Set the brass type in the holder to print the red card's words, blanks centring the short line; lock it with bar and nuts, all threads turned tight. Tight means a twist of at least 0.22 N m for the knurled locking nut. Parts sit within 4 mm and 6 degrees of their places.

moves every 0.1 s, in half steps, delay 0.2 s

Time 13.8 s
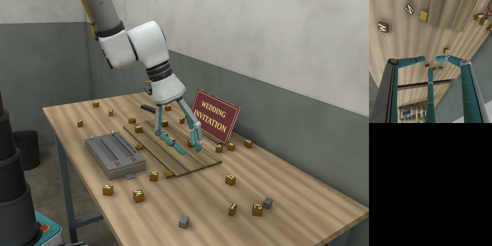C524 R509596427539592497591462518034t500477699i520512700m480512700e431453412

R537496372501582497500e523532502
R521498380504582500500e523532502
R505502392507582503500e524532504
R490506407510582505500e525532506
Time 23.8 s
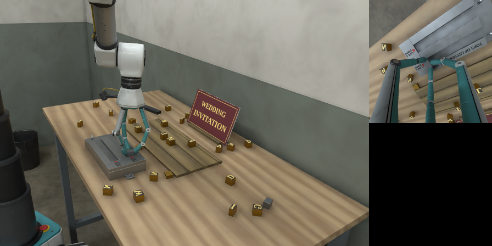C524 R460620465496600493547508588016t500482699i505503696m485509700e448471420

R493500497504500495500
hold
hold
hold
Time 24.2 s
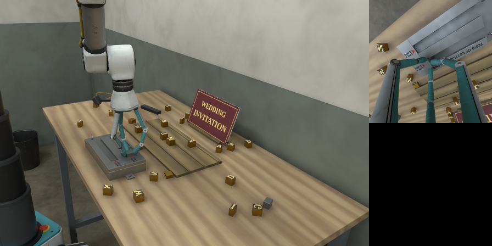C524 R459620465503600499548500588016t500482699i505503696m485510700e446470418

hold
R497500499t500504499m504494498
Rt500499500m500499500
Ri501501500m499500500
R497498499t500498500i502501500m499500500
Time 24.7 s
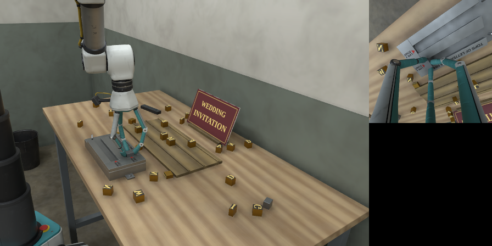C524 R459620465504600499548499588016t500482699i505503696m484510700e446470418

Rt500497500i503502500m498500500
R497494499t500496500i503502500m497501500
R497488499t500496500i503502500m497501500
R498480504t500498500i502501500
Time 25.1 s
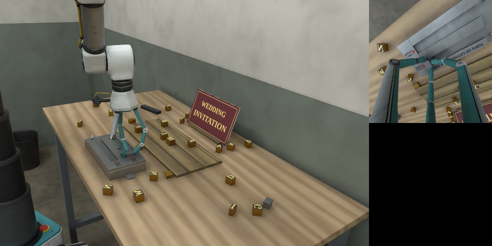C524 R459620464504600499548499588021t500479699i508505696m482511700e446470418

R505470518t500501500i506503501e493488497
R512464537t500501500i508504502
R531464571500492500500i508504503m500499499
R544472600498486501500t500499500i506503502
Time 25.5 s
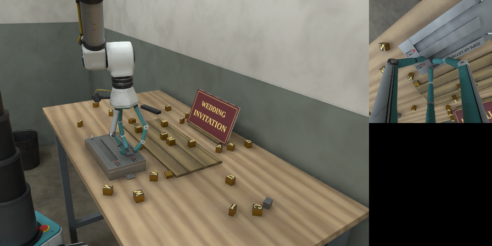C524 R460617465504600499548499588028t500477699i512507697m480512700e445468418

R558482632499478503500
R566490652499476503500
R570494662499474503500
R572496665501472502500
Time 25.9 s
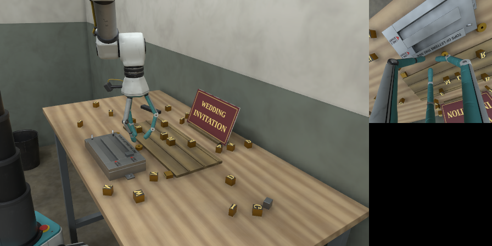C524 R467613481503600499541500591033t500477699i519511699m480511699e449471420

R572498665500472500500
R572498665500472500500
R573496667500472500500
R572496665501472502500e537626618
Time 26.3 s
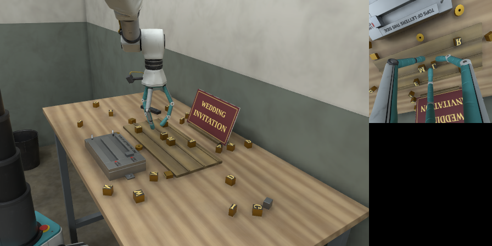C524 R479613507502600499526500596033t500476699i520511699m480511699e458490429

R571500664501472502500e531610632
R570504659500472500500
R562516643500474500500
R550530620500478500500
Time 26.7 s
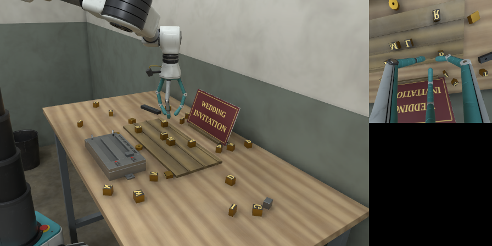C524 R491614533500600500511500599033t500476699i520511699m480512699e464511447

R534542583502484499500
R519546549501490497500
R508534521
R503518508501498497500
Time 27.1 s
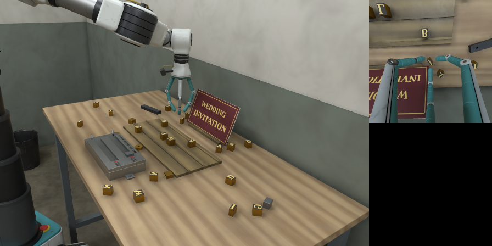C524 R499619552499600499499501600033t500476699i520511699m480512699e466524468

hold
hold
hold
hold
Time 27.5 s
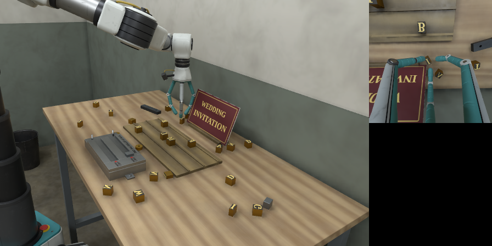C524 R500623554500600499498501600033t500476699i520511699m480512699e465527472

R496506498
R496514498500502500500
R496522498
R496524498
R496520498
R497514499t500502500i499499500m502499500
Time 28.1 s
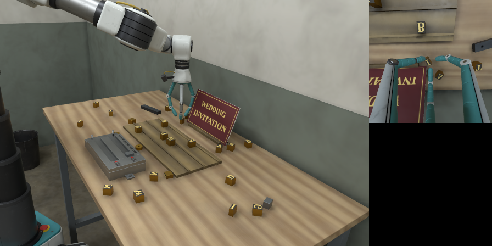C524 R500625554500600499499501600033t500476699i520511699m480512699e465528472

Rt500508500i494497500m507496500
Rt500511500i491495500m510494500
Rt500507500i491495500m510494500
Rt500502498i499500499m503497498
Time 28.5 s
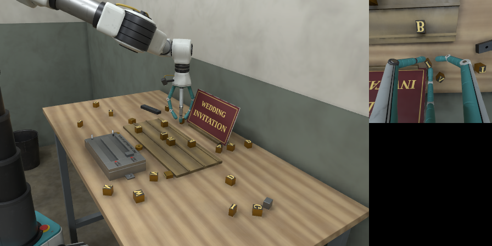C524 R500628554500600499499501600029t500479699i518510699m482510699e465529473

Rt500506497i497498498m508493496
R497496499t500507497i497498497m508492495
R497474499t500509498i495497498m509491496
R496450498m508491497
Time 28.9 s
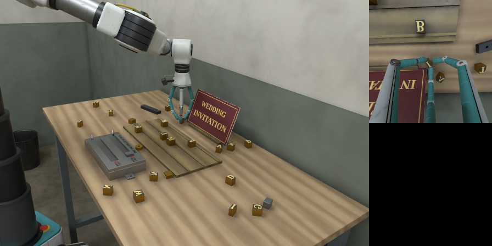C524 R500628554500600499499501600021t500481699i511507698m485511700e464529473

R494418487501504502500m507490497
R490402469499510503500
R476408428498516504500
R458430389496520505500
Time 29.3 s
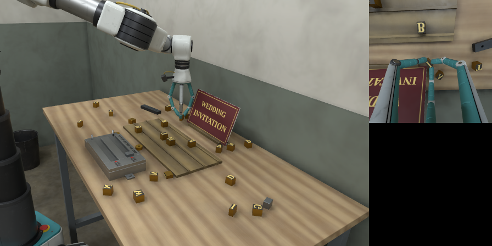C524 R500623553500600500499500600016t500483699i507504696m486511699e465527471

R446458359496522505500m507488497
R442478345496522505500
R438490343494522506500
R434494343494522506500
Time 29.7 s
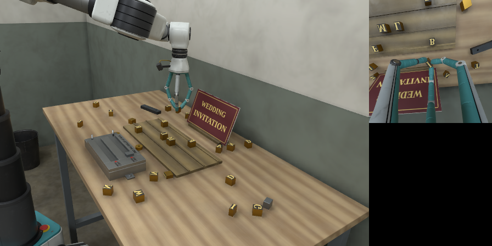C524 R495611539498600499509502600016t500483699i507504696m486511699e466517456

R426496346494522506500
R420496347494522506500
R413496352494522506500e457384425
R411496355494522506500e452388431
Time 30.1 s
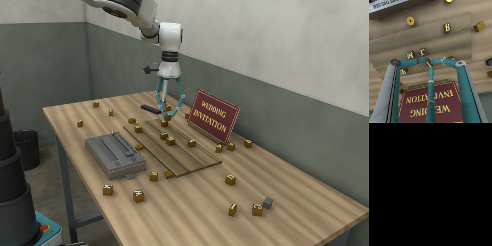C524 R486610514496600496521504598016t500482699i507504696m485511700e461500436

R405498359494522506500e450396444
R401498359494522506500e447400451
R400498362493522504500m507488496e447406458
R404498367493522504500
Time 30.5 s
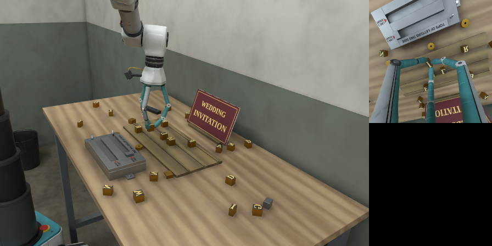C524 R472610491492600494532508594016t500482699i507504696m485511700e454481425

R413502378493520504500
R425508393493518504500
R444518419495512503500
R462524444497508502500
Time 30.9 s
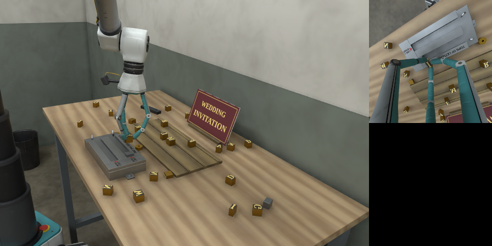C524 R457610469489599492543512589016t500482699i507504696m485510700e446467419

R478520469
hold
hold
hold
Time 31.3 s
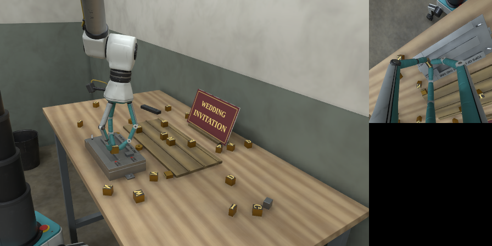C524 R450613458488599491548514587016t500482699i507504696m485510700e443463418

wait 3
R498498501
hold
hold
R498506501504500500500
R499512498508498497500
R498516497
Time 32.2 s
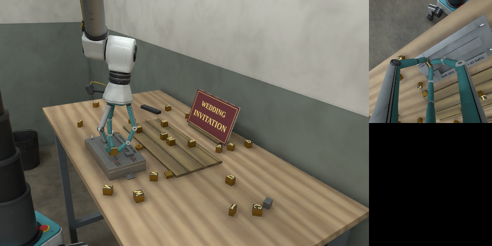C524 R449614457487599491548514586016t500482699i507504696m485510700e444463418

R496518498
R497514499
R498512501
R499506503
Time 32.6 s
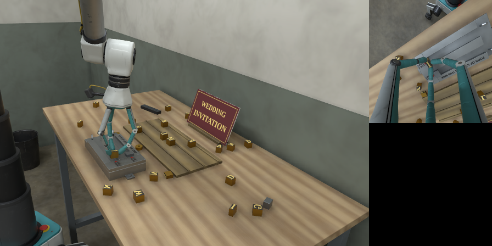C524 R449616457488599494548511587016t500482699i507504696m485510700e444464418

R500504504
R500504504502500499500
R501504502502500496500
R498508497509500487500
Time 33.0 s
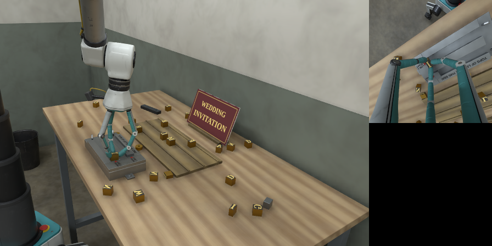C524 R450618457488599494548511587017t500482699i507504696m485510700e445466418

R493508493513500480500
R490508492514500477500
R490506495513500483500
R493504497509500487500
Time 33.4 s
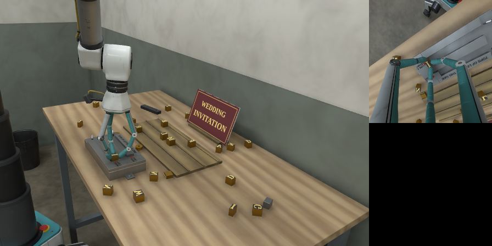C524 R450619457493600497548506587017t500481700i507504696m485509699e443466416

R496502498
hold
hold
hold
